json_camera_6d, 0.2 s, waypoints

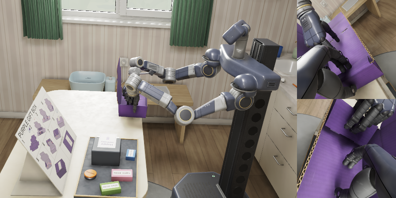R -99 18 2030, -8 90 43, -23 40 -89, 51, tips 15 14 124, 23 79 125, 7 80 125, -10 40 66, -22 39 60. L -76 51 1890, -7 89 45, 1 46 -89, 34, tips 15 -23 124, 24 -71 125, 6 -72 125, -10 -41 63, -22 -40 57. Base. Camera 1747, 7 -90 -43
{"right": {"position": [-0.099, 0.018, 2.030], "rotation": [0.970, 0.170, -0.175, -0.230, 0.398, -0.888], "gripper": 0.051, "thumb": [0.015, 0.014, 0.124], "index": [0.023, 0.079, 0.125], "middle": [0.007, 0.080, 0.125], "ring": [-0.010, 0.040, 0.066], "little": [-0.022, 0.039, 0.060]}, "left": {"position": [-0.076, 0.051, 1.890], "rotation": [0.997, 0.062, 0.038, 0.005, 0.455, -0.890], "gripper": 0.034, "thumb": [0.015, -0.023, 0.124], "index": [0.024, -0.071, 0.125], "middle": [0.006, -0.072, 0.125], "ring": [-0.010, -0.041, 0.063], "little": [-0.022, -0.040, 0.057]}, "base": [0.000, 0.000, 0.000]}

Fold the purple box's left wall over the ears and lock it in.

{"right": {"position": [-0.099, 0.032, 2.037], "rotation": [0.971, 0.159, -0.178, -0.227, 0.395, -0.890], "gripper": 0.035, "thumb": [0.015, 0.021, 0.124], "index": [0.024, 0.079, 0.125], "middle": [0.006, 0.080, 0.126], "ring": [-0.010, 0.040, 0.065], "little": [-0.021, 0.039, 0.059]}, "left": {"position": [-0.077, 0.054, 1.888], "rotation": [0.997, 0.061, 0.038, 0.007, 0.444, -0.896], "gripper": 0.016, "thumb": [0.015, -0.027, 0.123], "index": [0.024, -0.066, 0.124], "middle": [0.006, -0.068, 0.124], "ring": [-0.010, -0.041, 0.064], "little": [-0.021, -0.040, 0.057]}, "base": [0.000, 0.000, 0.000]}
